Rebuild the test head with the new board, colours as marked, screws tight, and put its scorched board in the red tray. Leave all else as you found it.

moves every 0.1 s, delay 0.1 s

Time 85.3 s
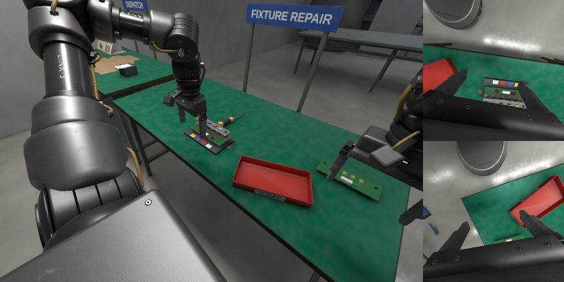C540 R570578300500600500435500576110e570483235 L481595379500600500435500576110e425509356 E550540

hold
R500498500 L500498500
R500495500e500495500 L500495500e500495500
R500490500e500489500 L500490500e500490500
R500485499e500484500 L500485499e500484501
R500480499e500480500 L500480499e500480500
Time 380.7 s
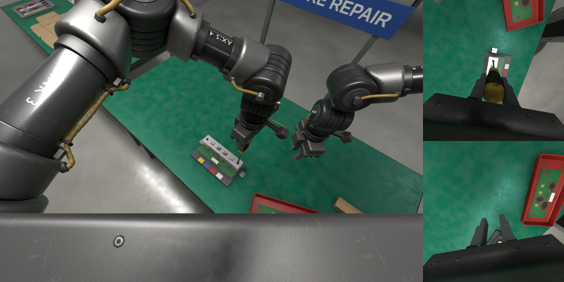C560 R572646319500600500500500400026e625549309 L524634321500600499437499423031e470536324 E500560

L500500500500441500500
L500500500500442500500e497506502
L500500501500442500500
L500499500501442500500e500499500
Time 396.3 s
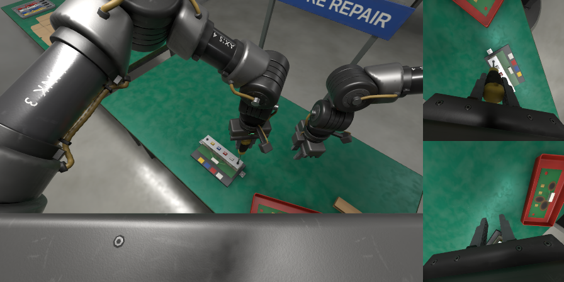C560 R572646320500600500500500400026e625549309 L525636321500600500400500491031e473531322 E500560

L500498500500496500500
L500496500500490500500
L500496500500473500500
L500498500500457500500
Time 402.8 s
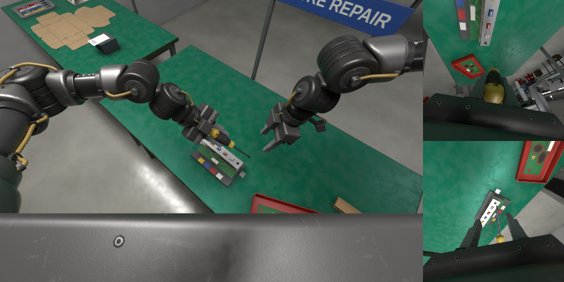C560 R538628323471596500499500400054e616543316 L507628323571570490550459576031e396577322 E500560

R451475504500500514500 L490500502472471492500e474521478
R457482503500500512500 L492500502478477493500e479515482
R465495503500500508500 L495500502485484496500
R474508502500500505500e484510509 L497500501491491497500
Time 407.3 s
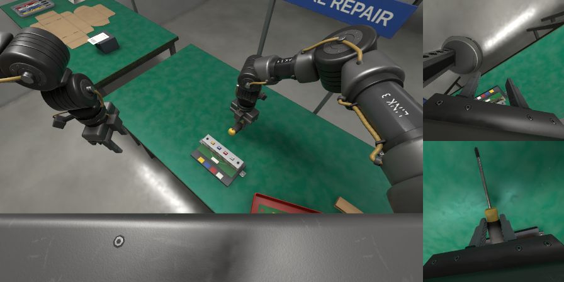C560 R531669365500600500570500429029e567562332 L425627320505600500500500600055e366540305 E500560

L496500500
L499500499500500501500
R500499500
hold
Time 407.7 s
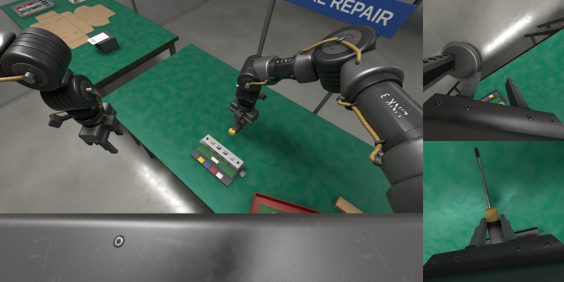C560 R531669365500600500570500429029e567562332 L422627320500600500500500600055e367538306 E500560

L500500500
hold
R500506500
R500515500
R500524500
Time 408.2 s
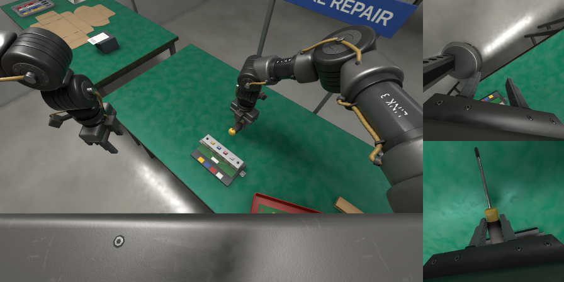C560 R531670366500600500570500429029e566563332 L422627320500600500500500600055e367538306 E500560

R500530500
R500529500e493528494
R501524500
R500517499
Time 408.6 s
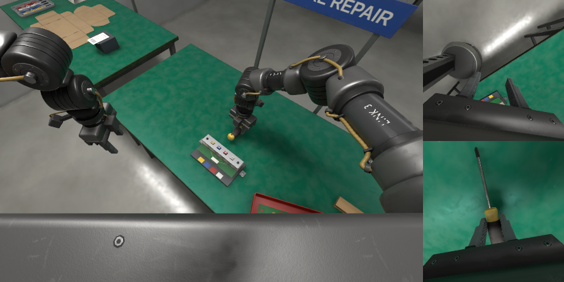C560 R531681366500600500570500429029e563572330 L422627320500600500500500600055e367538306 E500560

R500511499501500500526
R500506499
R500504500
hold
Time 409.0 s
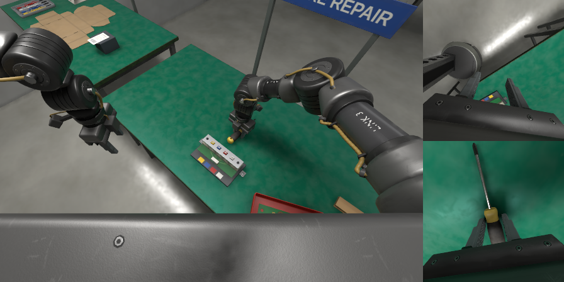C560 R531687366501600501570500429044e562577329 L422628320500600500500500600055e368538306 E500560

R500500500
hold
hold
hold
R500490500
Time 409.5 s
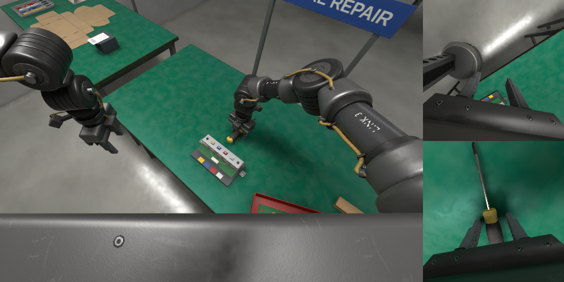C560 R531687366500600501570500429055e561578329 L422627320500600500500500600055e367538306 E500560

R500478500
R500462498
R499452493
R496449483
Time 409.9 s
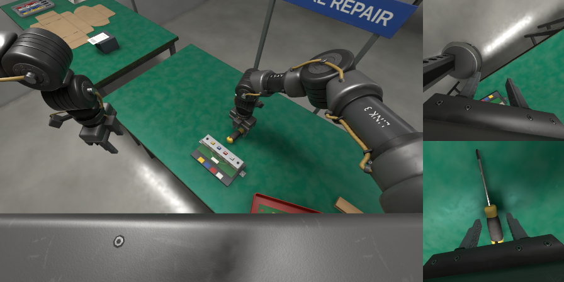C560 R531679365500600501570500429055e565571330 L422628320500600500500500600055e367538306 E500560

R494455473499500500500e519464503
R494464471
R495472474
R496482482
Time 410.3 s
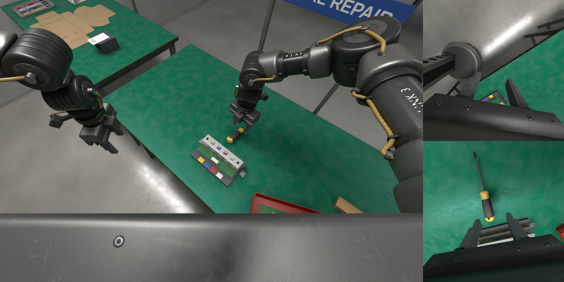C560 R529660357500600501570501429055e573557332 L422628320500600500500500600055e367538306 E500560

R498489489
R499495495
hold
R500500499
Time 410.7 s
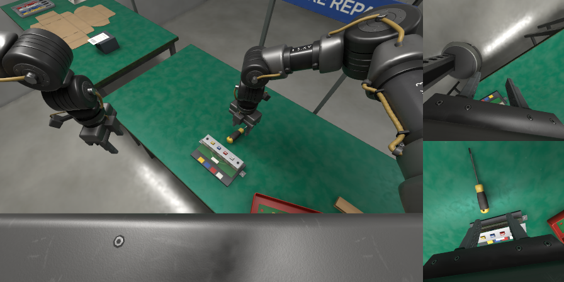C560 R527654351500600500570500429055e576553332 L422628320500600500500500600055e367538306 E500560

hold
hold
hold
R500500500
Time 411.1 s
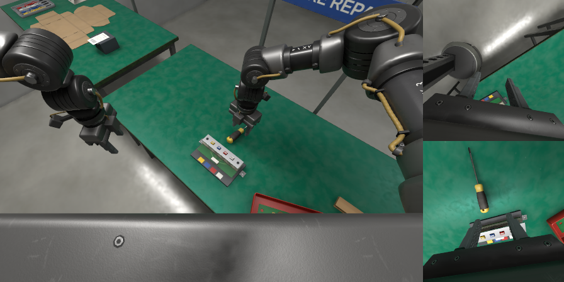C560 R527654351500600500570500429055e576553332 L422628320500600500500500600055e367538306 E500560

hold
hold
hold
hold
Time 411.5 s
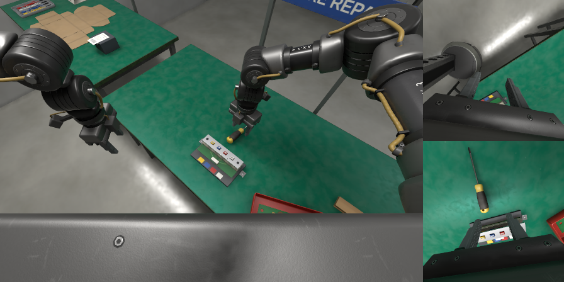C560 R527655351500600500570500429055e576553332 L422628320500600500500500600055e367538306 E500560

done
